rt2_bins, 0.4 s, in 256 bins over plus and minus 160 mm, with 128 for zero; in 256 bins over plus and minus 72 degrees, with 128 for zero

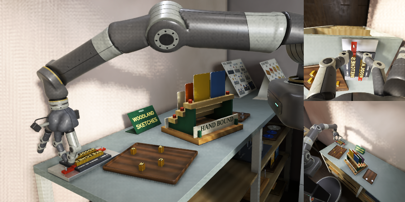R 798 57 941, -3 -2 -100, 92 -40 -1, 7, tips 0 -16 176, 30 125 157, 0 14 178, -30 125 157. Base. Camera 293 763 1297, 27 -94 -21, -96 -26 -5

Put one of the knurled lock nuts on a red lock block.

0 119 86 169 128 128 128 234 128 126 128 128 128 128 128 130 128 128 128 128 128 128 128
